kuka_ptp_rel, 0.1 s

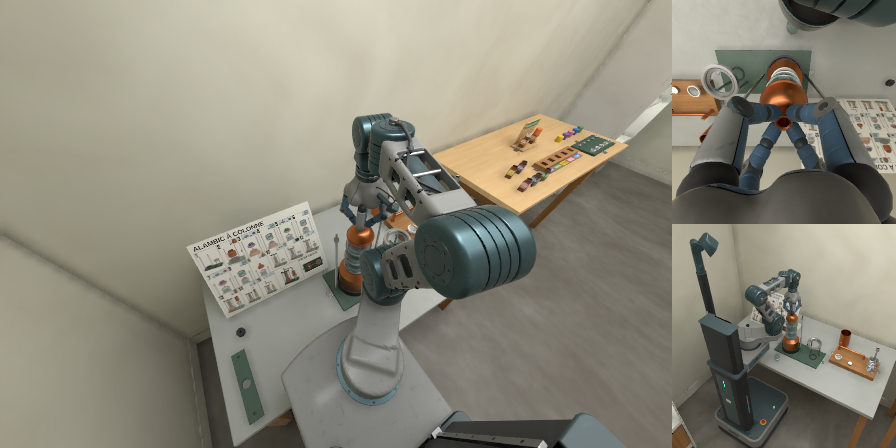R joints 46 -33 -34 130 1 84 -60, 341 -162 363, 0 0 -100, 71 71 0, 16, tips 0 -18 156, 17 0 156, 0 17 156, -18 0 156. Torso joints 587. Base. Camera 7 123 837, 57 -34 -75, -51 -86 0

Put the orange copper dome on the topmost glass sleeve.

PTP_REL {A1 -0.09, A2 -0.07, A3 -0.12, A4 -0.04, A5 0.12, A6 0.15, A7 0.04}
GRIP(1.2)
SET_thumb({thumb_x 0.0, thumb_y -0.1, thumb_z 1.1})
SET_index({index_x 0.0, index_y 0.0, index_z -1.0})
SET_middle({middle_x 0.0, middle_y -0.1, middle_z -1.1})
SET_ring({ring_x 0.0, ring_y 0.0, ring_z -1.0})
